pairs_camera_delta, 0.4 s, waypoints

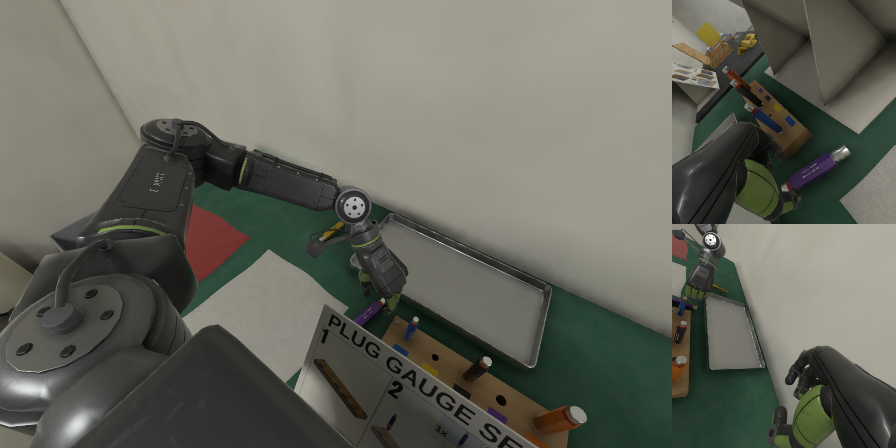R 519 160 234, -4 55 83, -23 -81 53, 17, tips 17 24 106, 17 69 107, 6 43 74, -10 40 66, -22 39 59. L 86 162 582, 0 69 72, -66 -54 52, 22, tips 15 -21 124, 15 -73 125, 6 -44 74, -10 -40 66, -22 -39 60. Base. Camera 586, 0 -69 -73

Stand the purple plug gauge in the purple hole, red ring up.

R: position x=+0 y=+0 z=+0 index index_x=+0 index_y=+1 index_z=-1 middle middle_x=+0 middle_y=+0 middle_z=+0 ring ring_x=+0 ring_y=+0 ring_z=+0 little little_x=+0 little_y=+0 little_z=-1 | L: position x=+2 y=+26 z=+31 rotation rx=-0.1 ry=-0.6 rz=+0.0 grip=+1 thumb thumb_x=+0 thumb_y=+0 thumb_z=+0 index index_x=+0 index_y=+0 index_z=+0 middle middle_x=+0 middle_y=+0 middle_z=+1 ring ring_x=+0 ring_y=+0 ring_z=+0 little little_x=+0 little_y=+0 little_z=+0 | base forward=+0 left=+0 turn_left=+0.0
